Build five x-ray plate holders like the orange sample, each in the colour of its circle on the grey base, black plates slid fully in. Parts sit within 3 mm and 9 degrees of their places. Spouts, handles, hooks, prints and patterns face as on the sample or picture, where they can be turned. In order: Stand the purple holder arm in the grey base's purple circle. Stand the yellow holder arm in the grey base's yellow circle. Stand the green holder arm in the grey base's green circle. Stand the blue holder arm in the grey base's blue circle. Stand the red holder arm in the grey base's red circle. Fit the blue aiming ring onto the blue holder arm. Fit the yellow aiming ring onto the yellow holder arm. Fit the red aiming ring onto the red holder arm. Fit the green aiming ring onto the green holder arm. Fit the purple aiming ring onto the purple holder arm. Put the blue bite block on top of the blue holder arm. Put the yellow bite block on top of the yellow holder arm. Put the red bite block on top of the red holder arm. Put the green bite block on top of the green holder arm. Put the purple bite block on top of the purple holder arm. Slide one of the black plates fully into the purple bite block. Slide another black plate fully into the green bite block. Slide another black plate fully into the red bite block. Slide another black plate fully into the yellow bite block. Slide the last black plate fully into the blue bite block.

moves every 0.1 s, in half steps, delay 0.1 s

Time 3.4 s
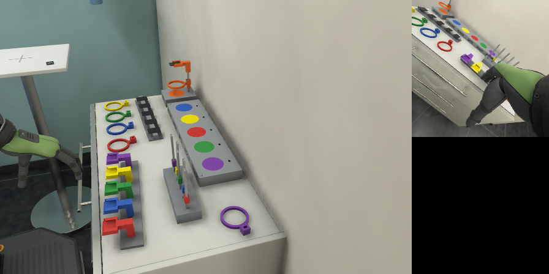C533 R413623397500600500591500541096t515488623i521606624m504606625r487607622e355523347

hold
Rm500498500
Ri498500500m500481499r500489501
Ri496500500m500456485r500458494
Ri495500500m502446462r502437467
Rm502461457r503451448
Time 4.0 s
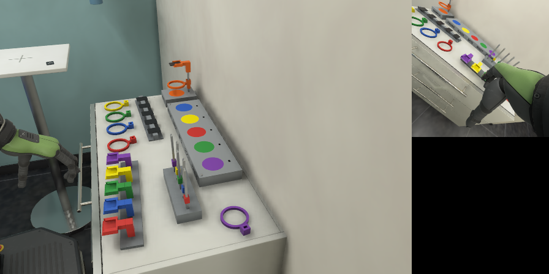C533 R413623397500600500591500541085t515488623i518605624m504571616r487575619e355523347

Ri498500500m502484470r502480459
Rr501497480
Rm500499494r500499493
Rm500500496r500500495
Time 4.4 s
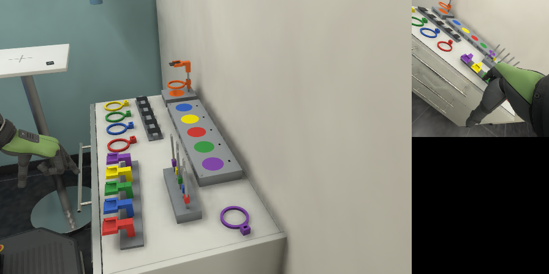C533 R413623397500600500591500541072t515488623i515605624m506544577r490540569e355524347

Rm500500497 B500500504
B500500515
B500500531
B500500546
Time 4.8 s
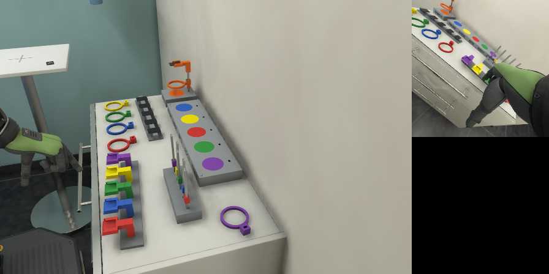C533 R414623400500600500590500543072t515488623i515606624m506544574r490540566e357524348

R502498503 B500500558
B500500566
B500500570
R498500501 B500500571
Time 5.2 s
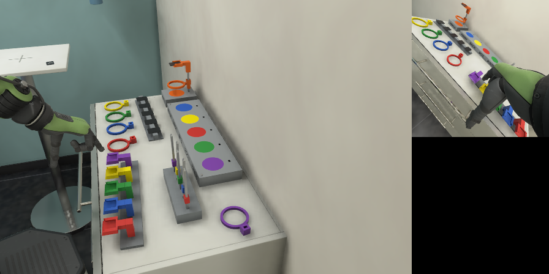C533 R423623420500600500581500559072t515488623i515606624m506544574r490540566e375523358

B500500568
B500500562
B500500553
B500500541
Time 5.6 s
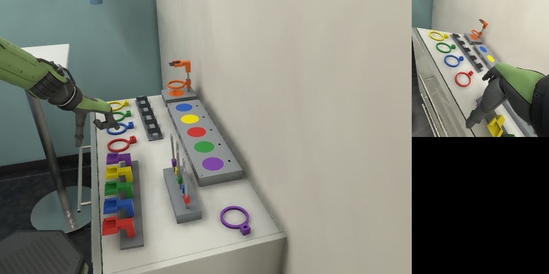C533 R429623444500600500568500573072t515488623i515606624m506544574r490540566e394523374

B500500527
R499500498 B500500512
hold
hold
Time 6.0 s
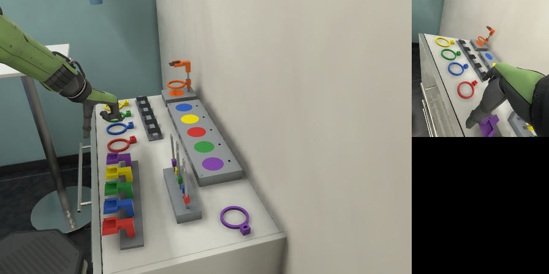C533 R429623453500600500563500578072t515488623i515606624m506544574r490540566e401523382

hold
R500500500
hold
R500500500
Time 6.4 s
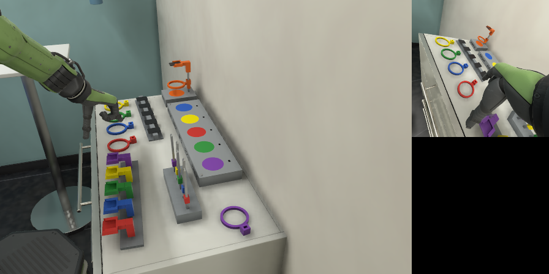C533 R429623452500600500563500578072t515488623i515606624m506544574r490540566e401523382

hold
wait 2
R506500498499490498500t500507502i500493502
R512498496498480497500t500512501i500489501
R519498492498472497500i500488501
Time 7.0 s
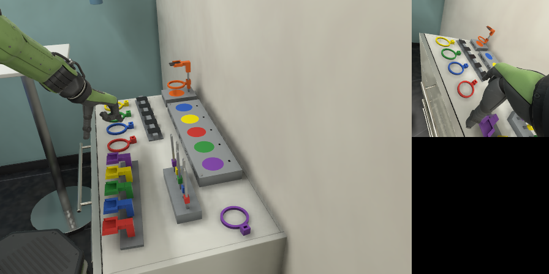C533 R430623452501600500560500580069t515489623i515604624m506544574r490540566e402523382

R524498488498466497500t500511500i500488500
R527496486498464497500t500511500i500488500
R528494488498464497500t500513500i500488500
R529492485499462496500t500511500i500488500
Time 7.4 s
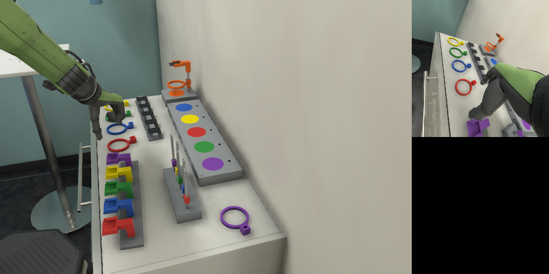C533 R435622450503600499540500592045t515505625i515586626m506544574r490540566e408517386

R530490484501462494500t500510500i500488500
R532486480503464493500t500509500i500488500
R534484476504464495500t500509500i500493500
R536482475507464493500t500510500i500495500
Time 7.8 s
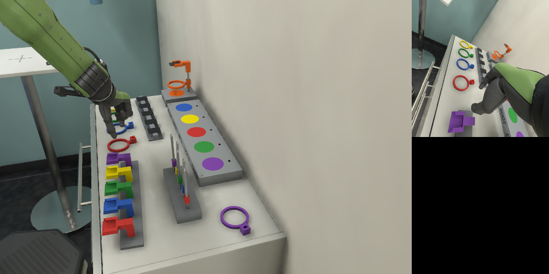C533 R442620446508600501512498599024t515518625i516571626m506544574r490540566e413512390

R538478474508466490500t500502499i500495499r500500499
R539476468511468488500t501512497i502484496m500500498r500500497
R538474467512470486500t500501500i500498500m500499500r500500499
R531478471511476488500t501511498i501493498m500500499r500500499
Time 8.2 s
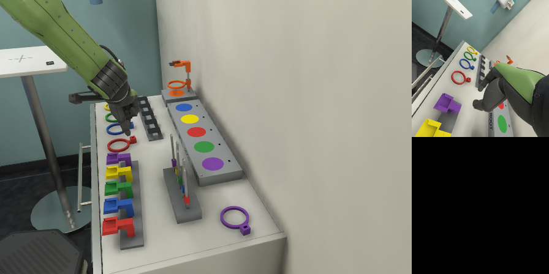C533 R450615440513599509486492599010t515527624i516561624m506544574r490540565e415510392

R524482478509482489500t499498501i498507502m500500501r500500502
R512490489504490492500
Rr500500501
R501500502500500500500
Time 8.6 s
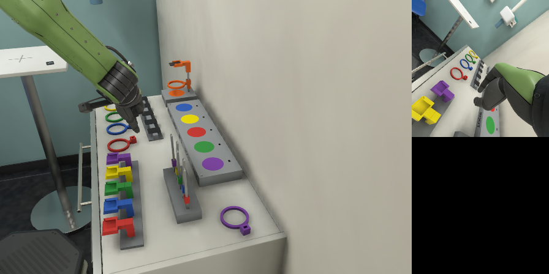C533 R456612436520596518471488595008t515530624i515563625m506544574r490540566e415511391

Ri500501500
hold
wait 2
R508500494503498493500
R516500489507498485500
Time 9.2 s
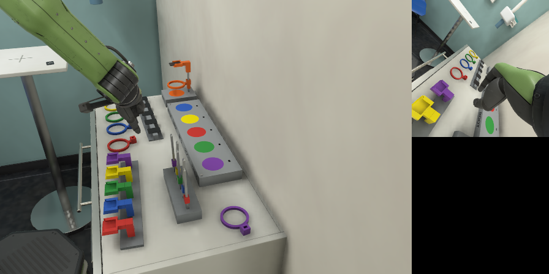C533 R456611436520596518471488595010t515528624i515564625m506544574r490540566e414511391

R525502483510496479500
R530502479511496473500
R534502479511496470500
R534502479510498469500
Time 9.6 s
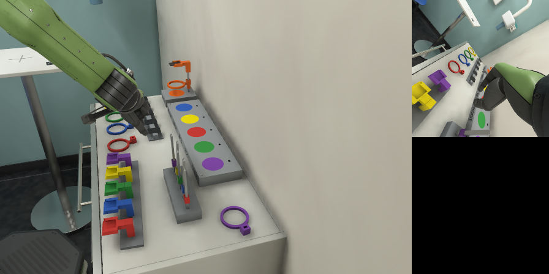C533 R463611432536590526466486593010t515528624i515565625m506544574r490540566e410518387

R532502480507498468500
R532502480507500468500
R532502480504500468500
R532502480503500469500
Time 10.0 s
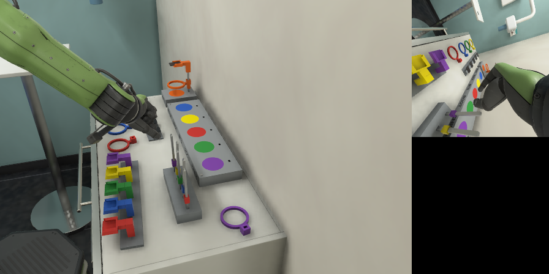C533 R470611428553579531463488592010t515528624i515565625m506544574r490540566e406524386

R529502485502500474500
R519504489502502482500
R511502495502502489500
hold
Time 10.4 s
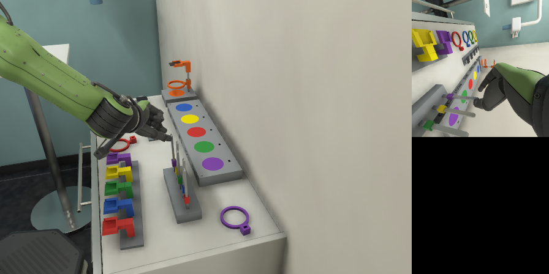C533 R476612425567567533461494592010t515528624i515565625m506544574r490540566e403530386

R500500500
hold
hold
R500510500e502510499
R500526500e502526499
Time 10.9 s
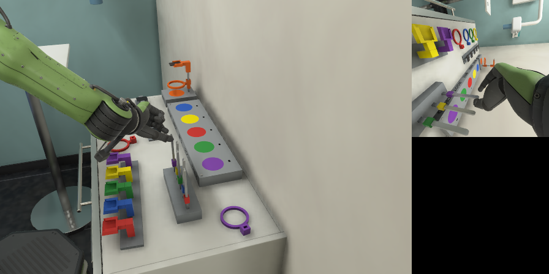C533 R477611425568565533462494592010t515528624i515565625m506544574r490540566e403531386

R500542500e500540500
R501550502e497546500
R501552502e497548500
R500546500500498500500e500544500
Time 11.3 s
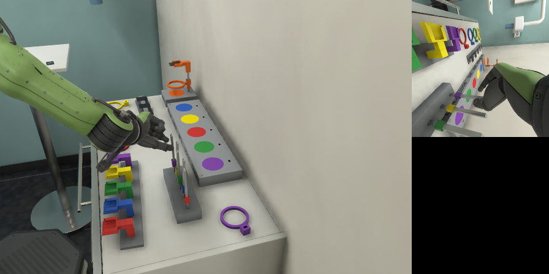C533 R477620425568565532462495592010t515528624i515565625m506544574r490540566e403539386

R502532499e503534500
R503514500
hold
R498498501
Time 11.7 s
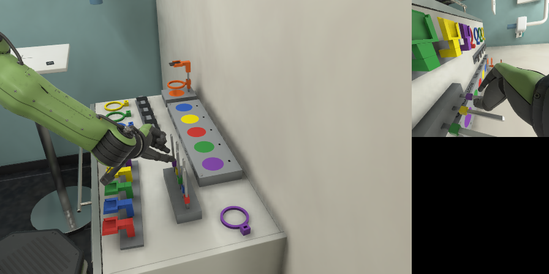C533 R477627425568565533461495592010t515528624i515565625m506544574r490540566e403546386

hold
hold
hold
hold
hold
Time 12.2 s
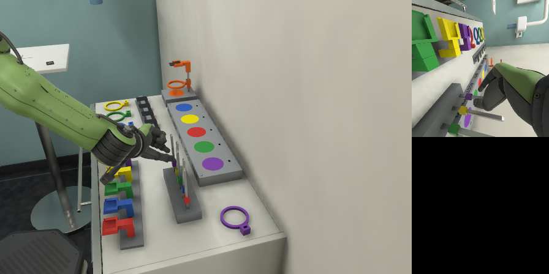C533 R477627425568565533461495592010t515528624i515565625m506544574r490540566e403546386

R500508500499504498500
R503516500498506497500
R505522504497510495500
R509526506495514493500t500504500i500496500
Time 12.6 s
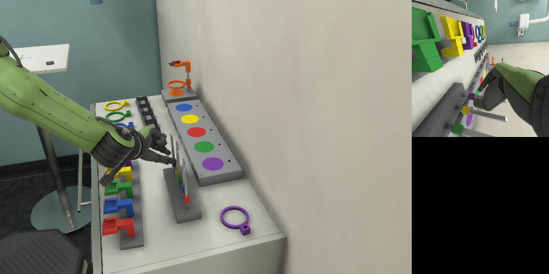C533 R477629425570565530464496593010t515528624i515565625m506544574r490540566e402547386

R509522506497514492500i500495500
R505518504498510494500t500504500i500495500
R501508502498506497500t500504500i501494500
R500504500i501494500
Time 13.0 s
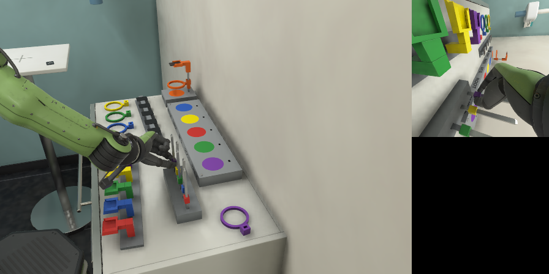C533 R479633425575562522472500596004t515532624i516560626m506544574r490540566e400552387

Rt500501500i500497499
R500500500t501506498i501493497m500500498r500500498
Rt502510497i502490496m500500497r500500497
Rm500500497r500500497
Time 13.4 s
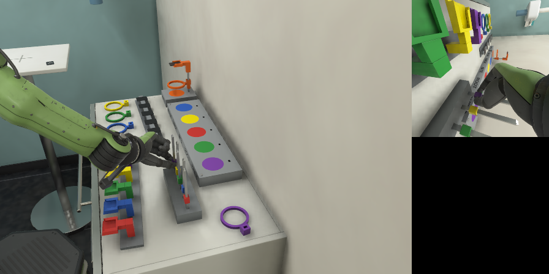C533 R479633425576562521473500596003t515533624i516558625m506544573r490540565e399552387

Rt501511497m500500497r500500497
Ri501490497m500500497r500500497
Rm500500497r500500497
R500490500e500490500
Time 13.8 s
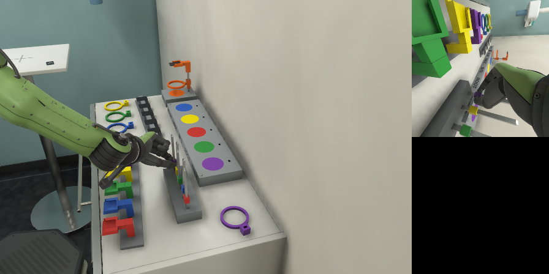C533 R479633425575562521473500596002t515533624i516558626m506544569r490540561e400552387

R500474500m500500497r500501497e500474500
R498462501e500464500
R498466501e500466500
R498480501m500500497r500501498e500480500
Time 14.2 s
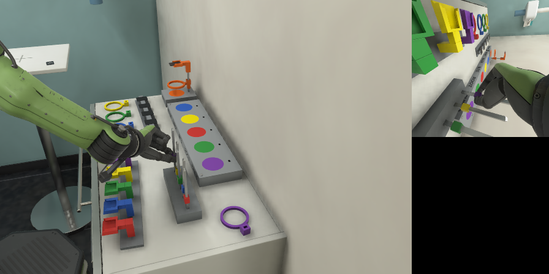C533 R479628425576562521473500596002t515533624i516558626m506544566r490541558e400547387

hold
R500500500
Rt502510497m500501498r500501499
hold
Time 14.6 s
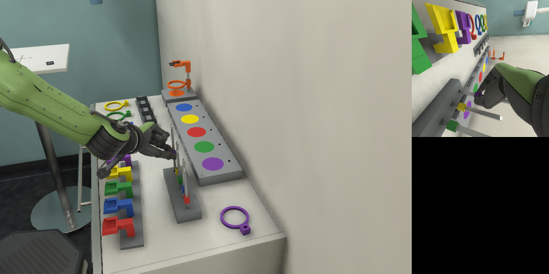C533 R479626425575562521473500596002t515533624i516558626m506544564r490542556e399545387

hold
R500488500501496502500
R503476498502492506500
R505466497503490508500
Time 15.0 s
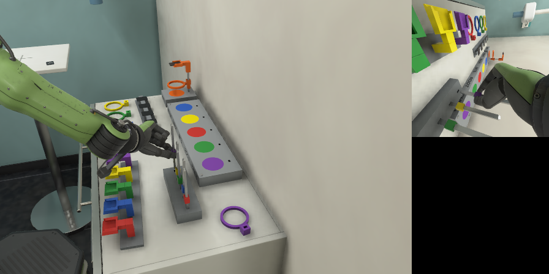C533 R479625425574563523471499596003t515533624i516558626m506545562r490543555e400544387

R506464498503490508500
R503474498502492506500
R500488500
hold
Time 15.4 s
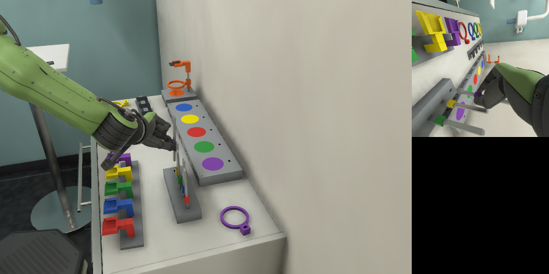C533 R480619425569566529465496594003t515533624i516558626m506545562r490543555e404538387

hold
hold
B500500506
B500500521
R501498502 B500500539
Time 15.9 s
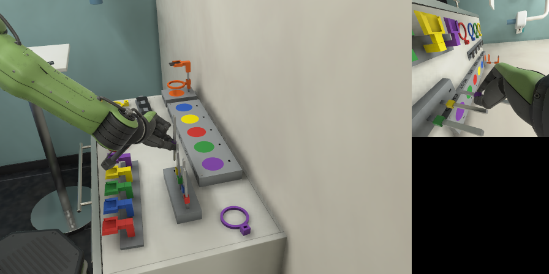C533 R480619426569566529464496593003t515533624i516558626m506545562r490543555e404538387

R502498506 B500500549
B500500546
B500500533
R498500497
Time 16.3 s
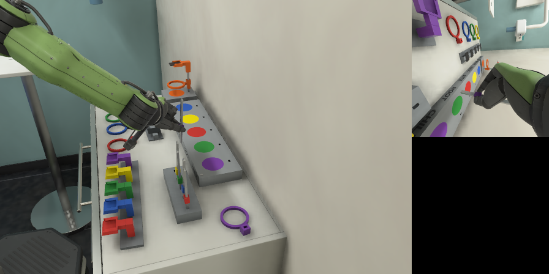C533 R483619449565566538453496588003t515533624i516558626m506545562r490543555e413538400

R497500492
hold
hold
hold
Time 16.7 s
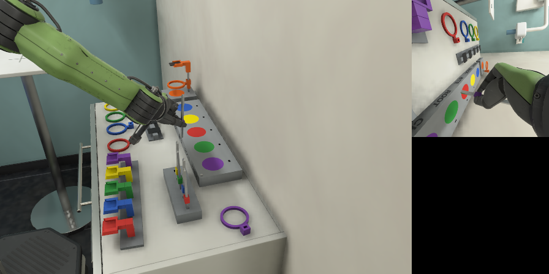C533 R483619452564566539451496587003t515533624i516558626m506545562r490543555e414538403

hold
hold
hold
R514484493
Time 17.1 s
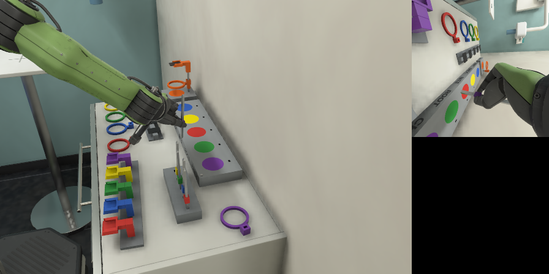C533 R483619452564566539451496587003t515533624i516558626m506545562r490543555e414538403

R530468487498500501500
R545450481497502502500
R555440474496504501500
R558434472496506501500
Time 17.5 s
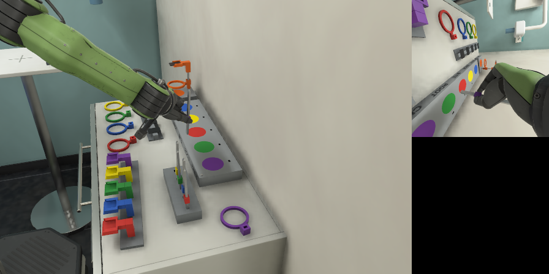C533 R489612449564567538451497587003t515533624i516558626m506545562r490543555e417534404

R557432470497508500500
R559432469499510498500
R556434468499514496500
R557434470501516494500
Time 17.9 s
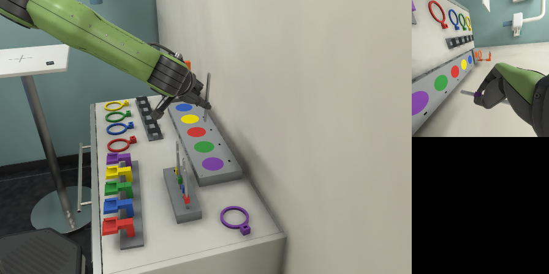C533 R502598443566568533456499590003t515533624i516558626m506545562r490543555e422528408

R553436471501516494500
R543448475502514496500
R532460480504512495500
R518478490
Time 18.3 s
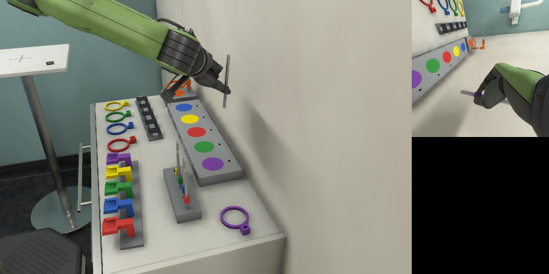C533 R513585436571565526467499594003t515533624i516558626m506545562r490543555e424524411

R505492497
hold
hold
hold
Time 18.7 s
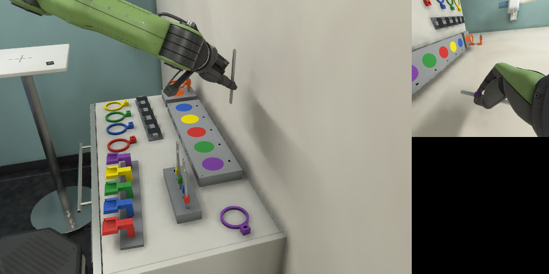C533 R516582434573564525469499595003t515533624i516558626m506545562r490543555e425523411

hold
R498502501
R498510501e500510500
R498522501e500522500
R500534500e500534500
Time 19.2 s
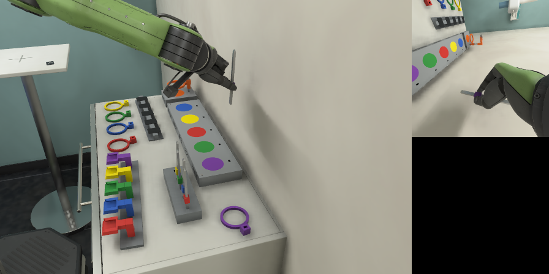C533 R516583435573564525469499595003t515533624i516558626m506545562r490543555e425524411

R502544499e500542500
R502554499e499548498
R500552500e499546498
R501546502t500510497e500544500
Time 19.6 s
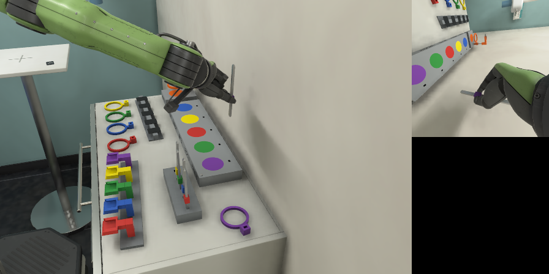C533 R516592434573564524470499595003t515533624i516558626m506545562r490543555e424533411

R501544502e500544500
R501544502e500544500
R500544500e500542500
R502544499e500544500
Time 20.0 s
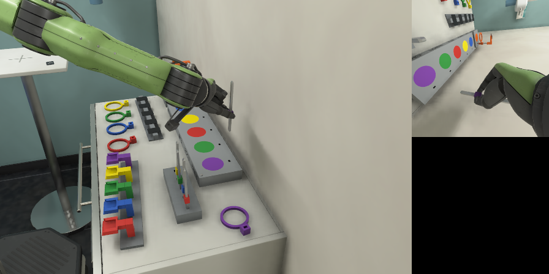C533 R515603435573564524470499595003t515534624i516558626m506545562r490543555e424544411

R502546499e500544500
R500544500e500544500
R501544502e500544500
R501544502e500544500
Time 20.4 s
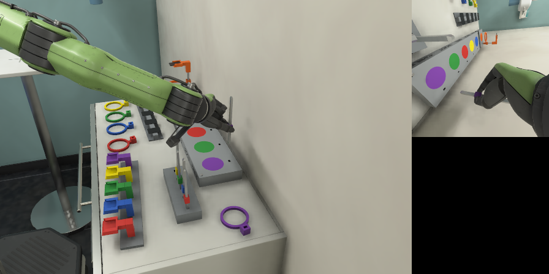C533 R515613434573564524470499595003t515534624i516558626m506545562r490543555e424554411

R500544500e500544500
R502540499e500542500
R502534499e501538502
R500522500e501528502
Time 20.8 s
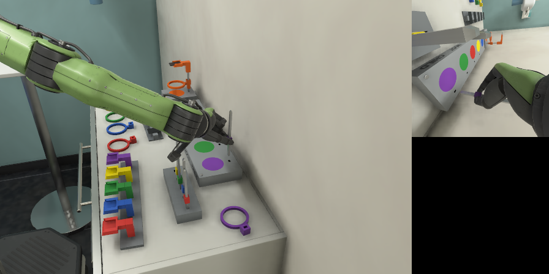C533 R516622435573564524470499595003t515534624i516558626m506545562r490543555e425563411

R500510500e500512500
hold
hold
hold
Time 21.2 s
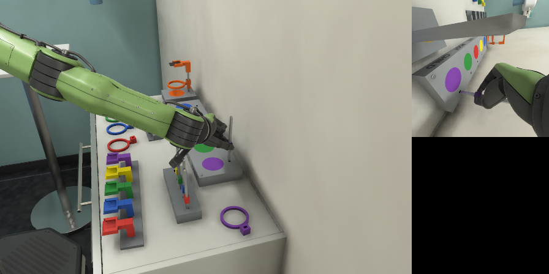C533 R516625435573564524469499595003t515534624i516558626m506545562r490543555e425567411

hold
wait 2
R498500501
R500502503
R500504503
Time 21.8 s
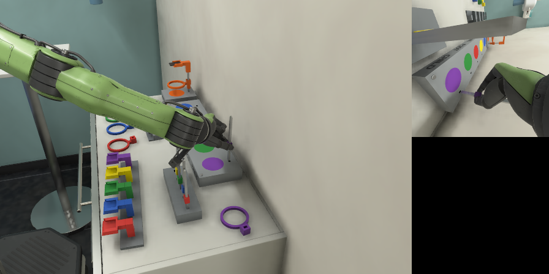C533 R516626435573564524469499595003t515534624i516558626m506545562r490543555e425567411

R501504502499502498500
R502506503
R501506504t502510497
R501506504499502498500
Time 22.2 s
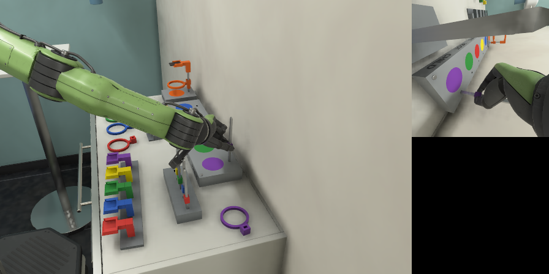C533 R516627435574563523470499595003t514534624i516558626m506545562r490543555e425567411

R500506503
R498506501
hold
R500502500
